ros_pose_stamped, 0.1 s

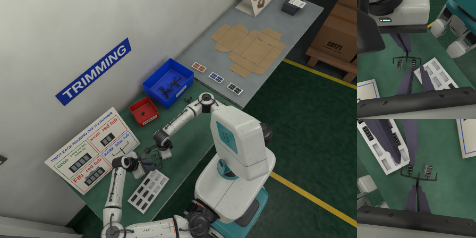R 403 47 858, 0 0 -100, 85 -53 0, 6. L 416 145 887, -18 -43 -89, -92 39 0, 23. Base. Camera 22 319 2141, 33 -34 -88, -77 -63 -4
right_pose: {position: {x: 0.4030, y: 0.0472, z: 0.8583}, orientation: {x: 0.873, y: 0.487, z: -0.001, w: 0.001}}
right_gripper: {position: 0.0057}
left_pose: {position: {x: 0.4158, y: 0.1446, z: 0.8868}, orientation: {x: 0.536, y: -0.809, z: 0.131, w: 0.200}}
left_gripper: {position: 0.0228}
base: {forward: 0.0000, left: 0.0000, turn_left: 0.000}

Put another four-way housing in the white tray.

right_pose: {position: {x: 0.4058, y: 0.0471, z: 0.8593}, orientation: {x: 0.842, y: 0.539, z: 0.003, w: 0.002}}
right_gripper: {position: 0.0000}
left_pose: {position: {x: 0.4098, y: 0.1282, z: 0.8844}, orientation: {x: 0.528, y: -0.814, z: 0.133, w: 0.203}}
